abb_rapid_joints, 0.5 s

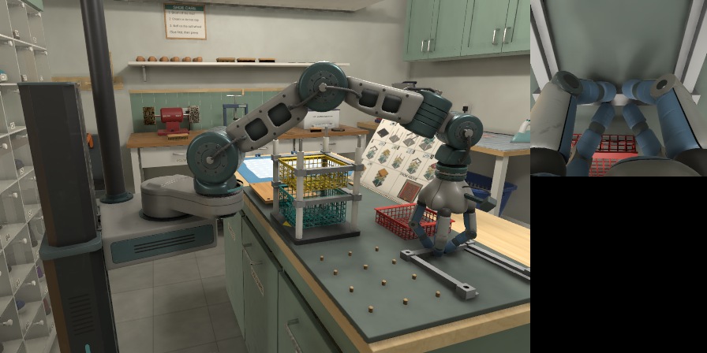R joints 58 -26 50 65 -4 66 -157, 574 -394 33, 1 3 -100, -62 79 2, 18, tips 0 -17 154, 19 0 159, 0 20 155, -20 0 154. Torso joints 587. Base. Camera -86 -868 391, 42 87 -26, 90 -43 -1
MoveAbsJ [57.9,-25.6,49.8,64.8,-4.1,66.1,-156.6], vmax, fine, tool0;
g_MoveTo 18.3;
Set_thumb [0.0,-17.2,153.9];
Set_index [19.0,0.0,158.7];
Set_middle [0.0,20.1,154.7];
Set_ring [-19.8,0.0,154.5];
Set_torso [586.5];
Set_base [0.0,0.0,0.0];

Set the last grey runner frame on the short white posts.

MoveAbsJ [57.2,-24.7,48.3,63.5,-5.1,69.0,-156.0], vmax, fine, tool0;
g_MoveTo 3.3;
Set_thumb [0.0,0.0,144.5];
Set_index [-19.0,0.0,130.7];
Set_middle [0.0,-9.9,135.7];
Set_ring [10.3,0.0,135.1];
